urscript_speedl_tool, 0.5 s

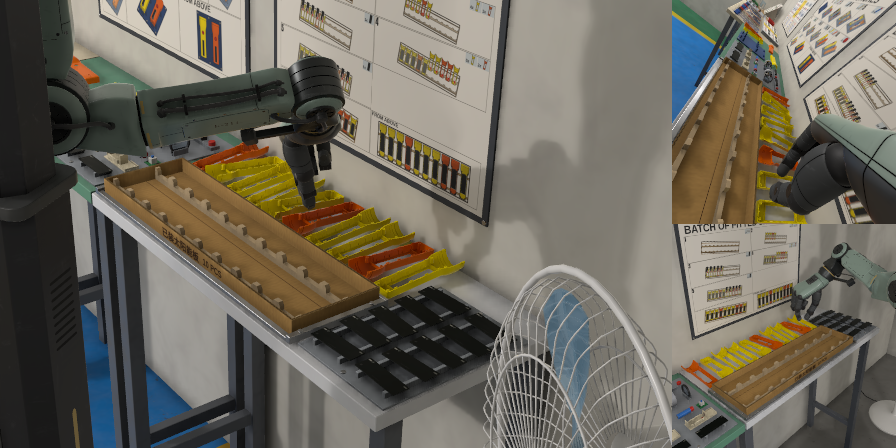R -27 744 1540, 14 98 11, -20 -8 98, 3, tips 20 40 149, 21 72 150, 8 53 89, -13 48 80. Base. Camera 870, 1 46 89, 100 -2 0

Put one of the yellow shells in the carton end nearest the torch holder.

speedl(in_tool([-0.105, 0.086, 0.102, -0.09, -0.01, -0.42]), a=5)
rq_move(249)
set_thumb([0.000, 0.000, 0.000])
set_index([0.000, 0.000, 0.000])
set_middle([0.000, 0.000, 0.000])
set_ring([0.000, 0.000, 0.000])
set_base([0.000, 0.000, 0.000])
